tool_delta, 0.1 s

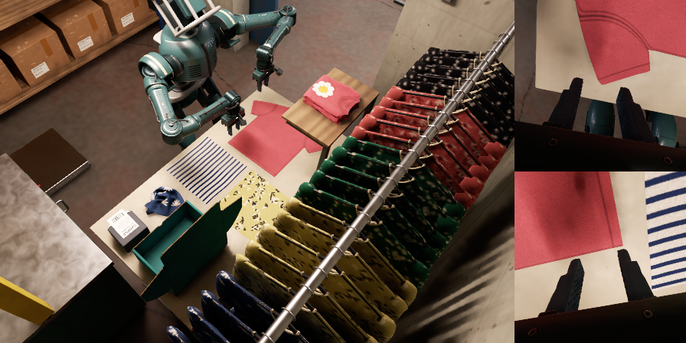R -72 1417 1138, 1 100 -1, -66 0 -75, 40. L 66 1372 1385, 1 100 0, -65 1 -76, 40. Base. Camera 1501, 2 84 54, 100 -3 0

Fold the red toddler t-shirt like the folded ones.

R501499513 L492517532500500500500 B500500500
